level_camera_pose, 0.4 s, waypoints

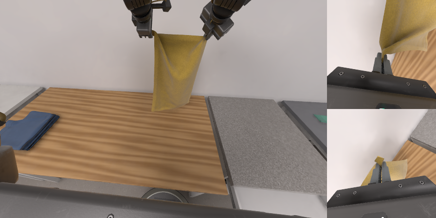R 194 142 564, 7 67 74, 64 54 -55, 4. L -61 143 592, 8 67 74, -7 74 -67, 3. Base. Head 5 48. Camera 828, 0 74 67, 100 0 0
R549535391507567574564554445004 L485536398508567574493574433003 B500500500 E500500

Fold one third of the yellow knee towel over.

R549535391507567574564554445002 L485536398508567574493574434000 E501500
